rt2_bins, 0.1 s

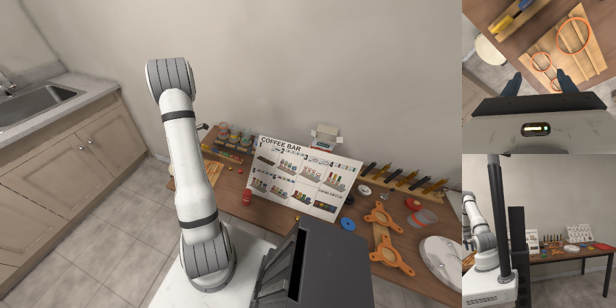R 396 -410 100, 0 -1 -100, -87 50 -1, 74. Base. Head -66 47. Camera -44 78 757, 28 -62 -73, -91 -41 0

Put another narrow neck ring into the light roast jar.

0 128 129 125 128 128 129 84 128 128 128 128 128
